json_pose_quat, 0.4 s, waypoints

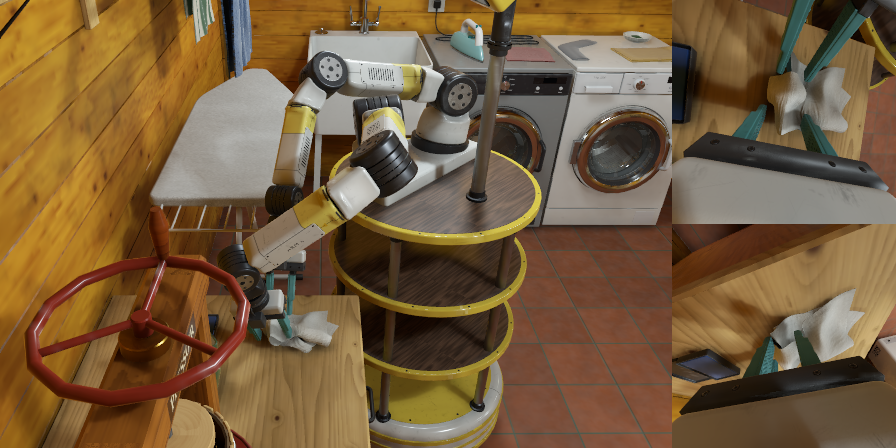R 37 546 35, -32 38 -87, -77 -64 0, 36. L -14 611 34, 9 -37 -92, -76 -63 18, 60. Camera -846 1279 986, 59 -61 -53, -72 -70 1
{"right": {"position": [0.037, 0.546, 0.035], "rotation": [0.109, -0.874, 0.413, 0.234], "gripper": 0.036}, "left": {"position": [-0.014, 0.611, 0.034], "rotation": [0.154, 0.894, -0.404, 0.118], "gripper": 0.060}}

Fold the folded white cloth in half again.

{"right": {"position": [0.037, 0.546, 0.075], "rotation": [0.109, -0.874, 0.413, 0.231], "gripper": 0.060}, "left": {"position": [-0.014, 0.611, 0.074], "rotation": [0.149, 0.895, -0.404, 0.118]}}
